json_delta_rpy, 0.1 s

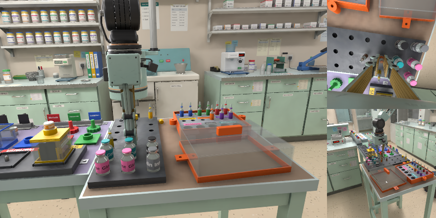R 999 84 56, 0 -1 -100, 100 -1 0, 15. Base. Camera 1572 137 306, -96 8 -29, 9 100 -3

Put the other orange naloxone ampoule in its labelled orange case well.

{"arm": {"position": {"x": 0.0, "y": 0.0, "z": 6.1}, "grip": 0.06}}
